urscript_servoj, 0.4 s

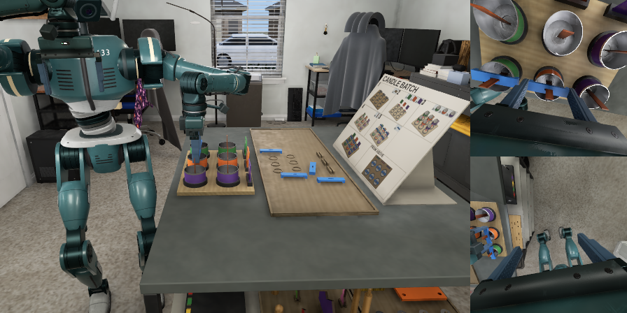R joints 120 13 -92 85 -61 97 -106, 416 1 275, 0 0 -100, 0 -100 0, 110. L joints 65 64 -63 114 -98 98 121, 413 299 63, 1 0 -100, 96 -27 1, 76. Torso joints 370. Base. Camera 1312 128 430, -88 28 -38, 31 95 0
servoj([2.0877, 0.2257, -1.5992, 1.4896, -1.0734, 1.6948, -1.8527]) # right
rq_move(0) # right
servoj([1.1334, 1.1202, -1.0920, 1.9833, -1.7159, 1.7084, 2.1083]) # left
rq_move(79) # left
set_torso([0.370])
set_base([0.000, 0.000, 0.0000])

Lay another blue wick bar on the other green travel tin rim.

servoj([1.1350, 1.1202, -1.0908, 1.9836, -1.7143, 1.7106, 2.1086]) # left
rq_move(46) # left
